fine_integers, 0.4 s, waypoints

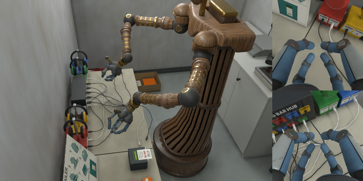R 723 -146 171, 64 -24 -73, -75 -40 -53, 30, tips 0 -25 178, 25 0 179, 0 25 179, -25 0 179. L 705 423 135, 65 24 -72, 74 -40 54, 31, tips 0 25 179, 25 0 179, 0 -25 179, -25 0 179. Base. Camera 723 1539 1381, -12 -76 -63, -99 15 1
72294,-14577,17060,-22466,15975,-10468,3038,0,-2491,17842,2526,26,17867,6,2507,17896,-2472,25,17875,70505,42319,13469,22326,15945,10694,3060,0,2476,17917,2470,-24,17882,-4,-2544,17905,-2483,-20,17917,0,0,0

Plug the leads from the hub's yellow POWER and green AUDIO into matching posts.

63140,-25327,15103,-20379,22027,-8773,3036,0,-2496,17841,2536,25,17864,-41,2508,17838,-2510,14,17892,59016,37689,13946,20385,21735,8859,3076,0,2433,17948,2480,-29,17879,-1,-2512,17890,-2473,-20,17920,-1,2,-1
